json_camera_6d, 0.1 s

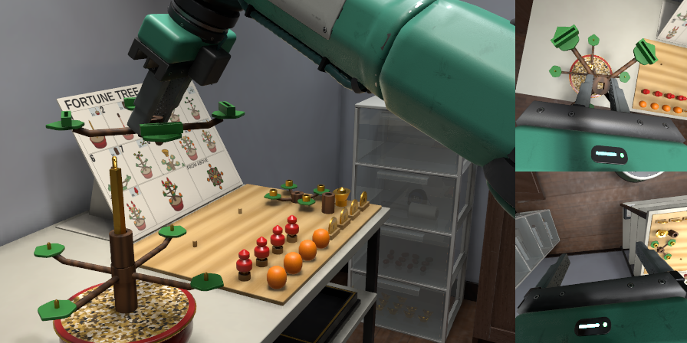R 391 -301 1337, 1 96 28, -42 26 -87, 110. L -120 -59 638, -47 74 47, 46 -25 85, 27. Base. Camera 431, -1 -96 -28
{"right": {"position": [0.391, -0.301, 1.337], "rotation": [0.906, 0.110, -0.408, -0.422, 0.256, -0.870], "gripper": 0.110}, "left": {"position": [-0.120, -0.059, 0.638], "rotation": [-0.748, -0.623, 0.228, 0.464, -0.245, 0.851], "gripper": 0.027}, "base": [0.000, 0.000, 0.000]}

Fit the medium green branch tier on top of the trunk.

{"right": {"position": [0.391, -0.301, 1.337], "rotation": [0.906, 0.110, -0.408, -0.422, 0.256, -0.869], "gripper": 0.110}, "left": {"position": [-0.123, -0.045, 0.624], "rotation": [-0.771, -0.610, 0.184, 0.409, -0.253, 0.877], "gripper": 0.000}, "base": [0.000, 0.000, 0.000]}
